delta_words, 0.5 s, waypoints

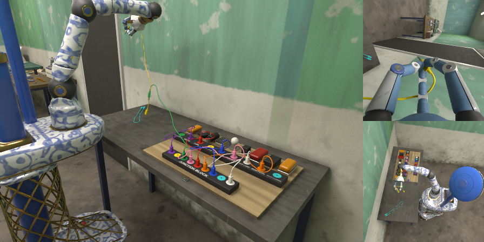R -299 1 1397, -66 34 67, 11 -84 53, 5, tips 0 -7 144, 11 3 146, -12 4 146. Base. Camera 558, 0 37 93, 100 -1 0

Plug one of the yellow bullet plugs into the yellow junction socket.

R left 1 up 74 tipaway 18 ccw 6 tipright 11 close 5t500506497i484495491m515494491 B500500500
